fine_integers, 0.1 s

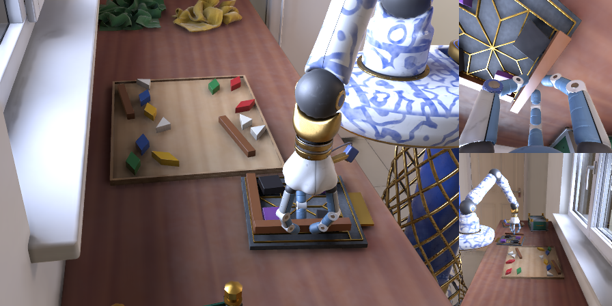R 364 354 51, 0 0 -100, 12 99 0, 24, tips 0 -21 146, 16 10 145, -16 10 146. Base. Camera 640 1050 667, -17 -82 -54, -98 18 3
36361,35354,5127,-1951,-31340,-49,2362,0,-2095,14637,1639,1007,14523,-1625,1028,14558,0,0,0

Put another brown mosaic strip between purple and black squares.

36364,35370,4900,-1962,-31340,-53,871,0,-1586,14393,1265,700,14291,-1268,721,14343,12,5,0
